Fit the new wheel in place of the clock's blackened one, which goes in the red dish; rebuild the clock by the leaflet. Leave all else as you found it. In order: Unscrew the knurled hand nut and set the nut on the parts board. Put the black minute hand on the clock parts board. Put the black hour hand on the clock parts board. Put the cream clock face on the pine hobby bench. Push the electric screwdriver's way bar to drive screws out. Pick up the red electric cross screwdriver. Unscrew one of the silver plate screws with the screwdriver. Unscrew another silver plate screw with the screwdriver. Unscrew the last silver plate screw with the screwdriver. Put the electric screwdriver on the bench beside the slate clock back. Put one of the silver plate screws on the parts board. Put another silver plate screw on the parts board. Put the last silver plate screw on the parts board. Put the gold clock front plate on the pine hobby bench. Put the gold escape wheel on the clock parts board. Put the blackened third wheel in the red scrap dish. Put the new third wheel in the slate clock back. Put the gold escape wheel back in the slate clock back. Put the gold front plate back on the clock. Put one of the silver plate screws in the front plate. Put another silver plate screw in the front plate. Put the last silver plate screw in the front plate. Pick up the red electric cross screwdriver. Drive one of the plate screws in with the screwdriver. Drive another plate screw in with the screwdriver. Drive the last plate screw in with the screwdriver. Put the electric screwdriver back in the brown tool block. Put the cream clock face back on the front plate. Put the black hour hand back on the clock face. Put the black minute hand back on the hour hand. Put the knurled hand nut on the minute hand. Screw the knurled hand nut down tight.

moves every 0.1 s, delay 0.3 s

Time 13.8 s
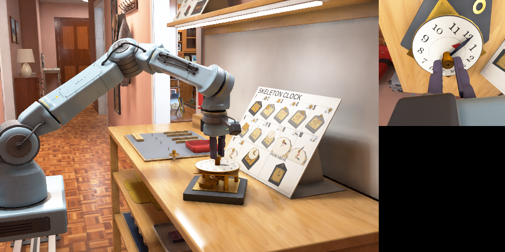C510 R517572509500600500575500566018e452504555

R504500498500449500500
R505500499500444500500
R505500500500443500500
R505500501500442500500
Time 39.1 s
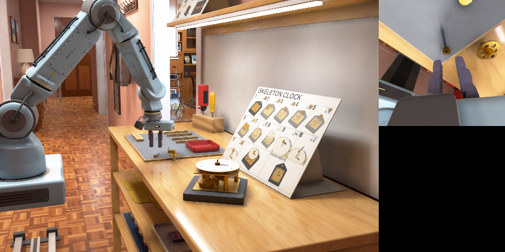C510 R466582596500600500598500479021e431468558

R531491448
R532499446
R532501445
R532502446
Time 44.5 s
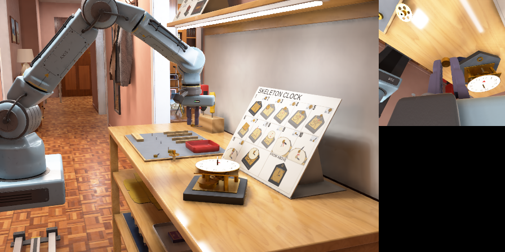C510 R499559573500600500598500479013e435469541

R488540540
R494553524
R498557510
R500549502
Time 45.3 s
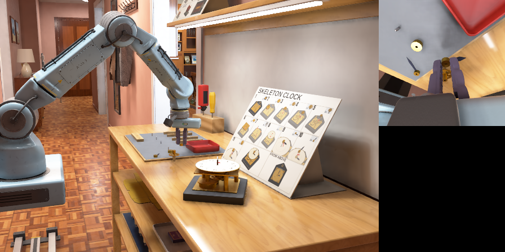C510 R490587605499600500598501479013e445483562

hold
hold
R500500500500500500510
R500500500500500500508
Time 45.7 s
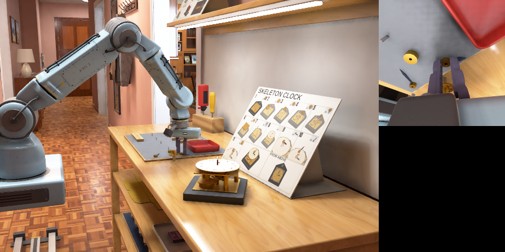C510 R490593605500600500598500479013e448486564

hold
hold
R500499501
R499499501
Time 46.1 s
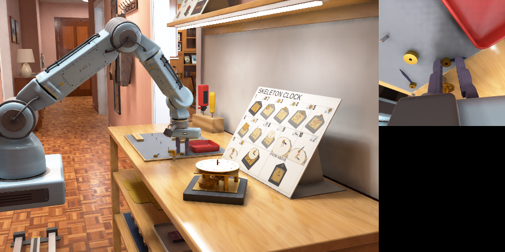C510 R490593605500600500598500479022e448486564

R499492500501500498500
R500479499501499496500
R502465495502499492500
R506454488504499487500
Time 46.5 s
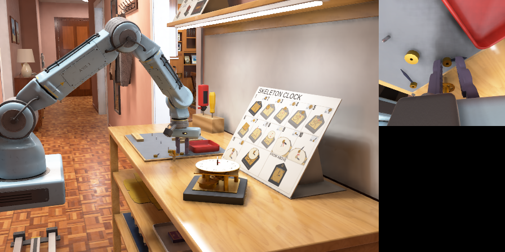C510 R490593605500600500598500479021e447486564

R510452476507500482500
R513458466509501479500
R515468459510502478500
R515477457511503480500
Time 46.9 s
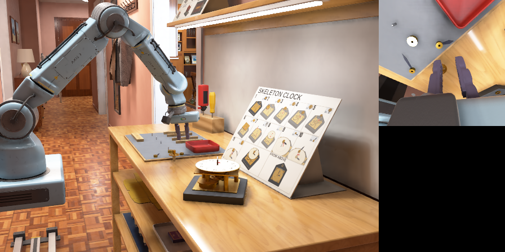C510 R492577602516599505597486480021e439475560

R515482456512504482500
R516484455513504482500
R515484456514503482500
R514485457514503483500
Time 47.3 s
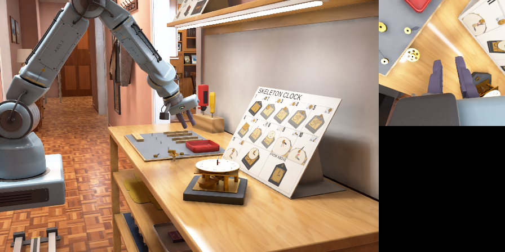C510 R498564584545587519588461472021e425462549

R514484456514503483500
R514484456514502483500
R514484457514501484500
R514484455514501483500
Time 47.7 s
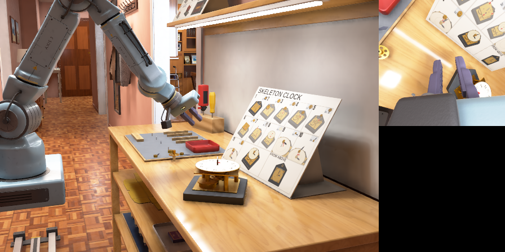C510 R504557565567567532573447457021e421459538

R513484456512499482500
R513484456511497481500
R513483456510496480500
R513483456508494479500
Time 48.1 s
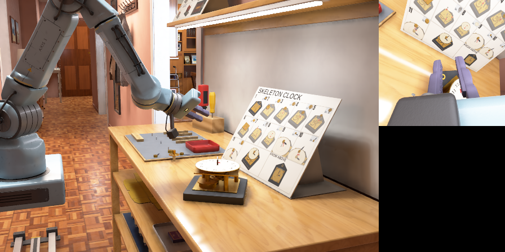C510 R510550546581541541558441444021e422461523

R513483457506492478500
R512483457503489477500
R510485460499487477500
R509486463496486478500
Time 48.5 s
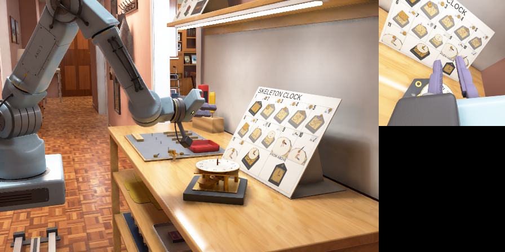C510 R515542527585509551543433440021e426468506

R508488466493486478500
R506491469490486479500
R506495471487486481500
R506500471486486482500
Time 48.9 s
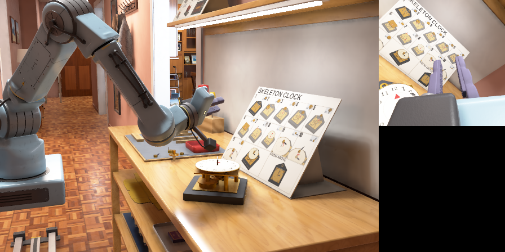C510 R520535510573484567530420449021e429480488

R505509473485485484500
R504518476483484486500
R502529483484485489500
R500543489486485492500
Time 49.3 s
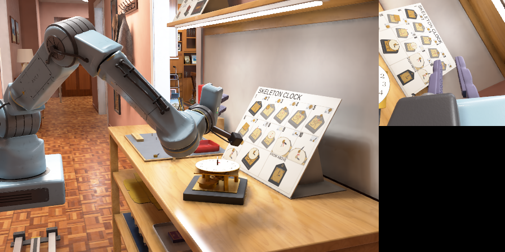C510 R522534497551481584513405470021e433494478

R500546494489487495500
R500539498492490497500
R499524501496494499500
R499510501
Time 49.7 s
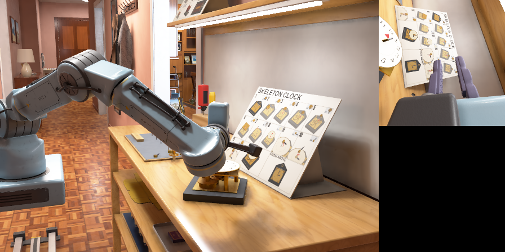C510 R522549490528495596502400494021e441513473

R499502500499500500500
hold
R501499500500500500500
R501500500
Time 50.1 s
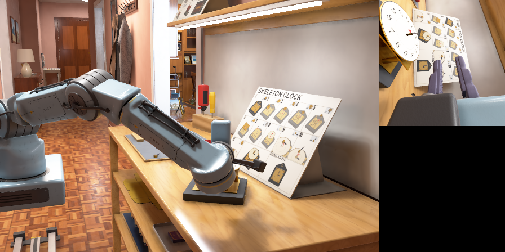C510 R522558490521500598500400500021e445523472

R500500500
R497508501
R492521502
R488533504500499500500
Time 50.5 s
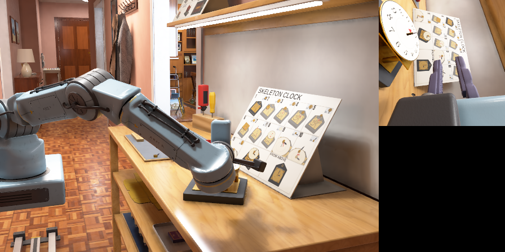C510 R522558490521500598500400500021e445523472

R486539505
R488536508
R492525512
R497514514
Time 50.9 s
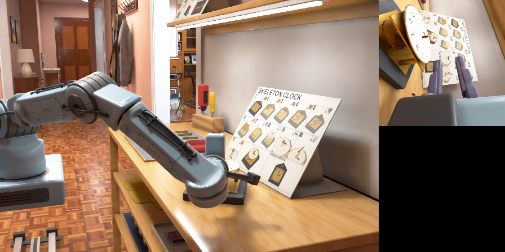C510 R518568491520500598500400500021e445525472

R501505514
R502501510
hold
R500501501
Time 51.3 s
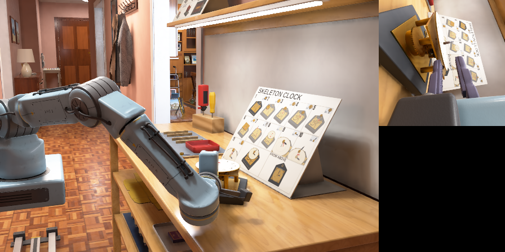C510 R516578496521500598500400500021e446528473

hold
hold
R501499501500499500479
R501497501
hold
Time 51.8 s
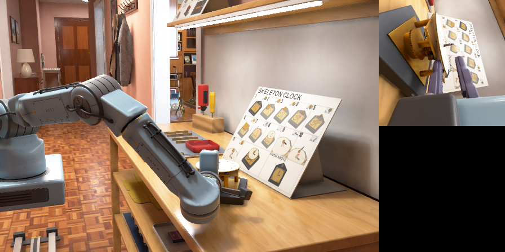C510 R516577498520500598500400500021e447527474

hold
hold
hold
hold
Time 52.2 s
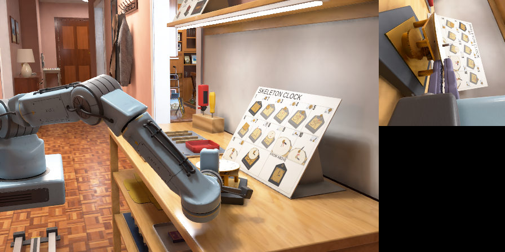C510 R516577498520500598500400500001e447526474

R500491501
R500481501
R500476501
R500476500500501500500
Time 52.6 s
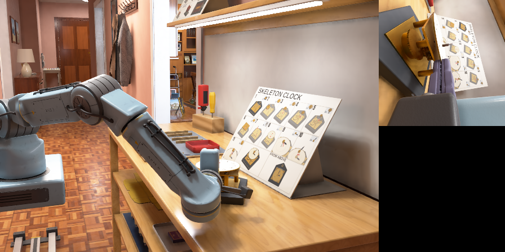C510 R516577498520500598500400500000e447526474

R498478493501503499500
R495482484501506498500
R492494472504513498500
R489506463507519499500
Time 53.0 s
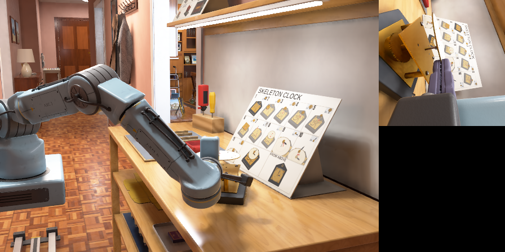C510 R516568498520500598500400500001e445519475

R487513458508523500500
R488515459507525500500
R488516458506527500500
R487518457504528501500e483497487
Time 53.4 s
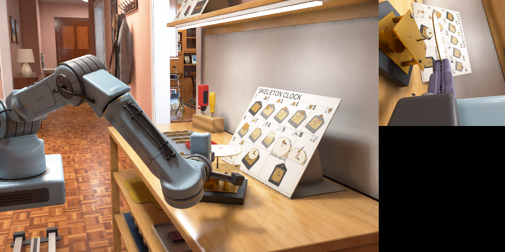C510 R513565487538495592498400495001e438515469

R486518457501528501500
R486518456499528502500
R485518455498527503500
R485519455496526503500
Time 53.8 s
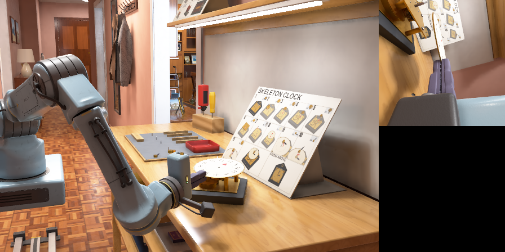C510 R508572468570488570495401488000e429514462

R484522455494525504500
R485525458494523505500
R489526471497515504500
R495525486499508503500
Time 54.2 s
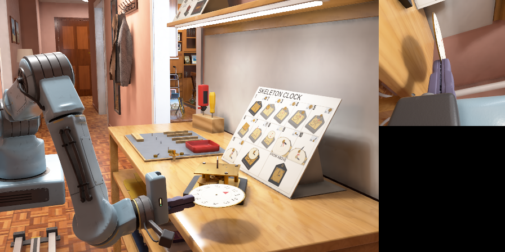C510 R501580449593492536494400493000e423513458

R499520495
R500512499
R500506500
hold
